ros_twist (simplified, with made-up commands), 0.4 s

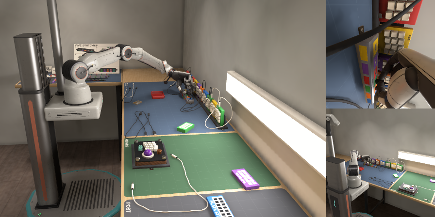R 773 278 42, 7 -84 -53, 100 7 3, 0, tips 23 54 155, 27 78 156, 9 64 88, -15 62 79, -31 60 72. Base. Camera 350 -1652 659, 12 93 -35, 99 -12 1

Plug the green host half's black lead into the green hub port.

twist: {linear: {x: -0.001, y: -0.003, z: -0.006}, angular: {x: -0.02, y: -0.01, z: 0.28}}
gripper: {position: 0.000}
thumb: {thumb_x: -0.017, thumb_y: -0.077, thumb_z: 0.047}
index: {index_x: -0.013, index_y: 0.067, index_z: 0.046}
middle: {middle_x: 0.000, middle_y: 0.000, middle_z: 0.000}
ring: {ring_x: 0.000, ring_y: 0.000, ring_z: 0.000}
little: {little_x: -0.002, little_y: 0.000, little_z: 0.002}
cmd_vel: {linear: {x: 0.000, y: 0.000}, angular: {z: 0.000}}
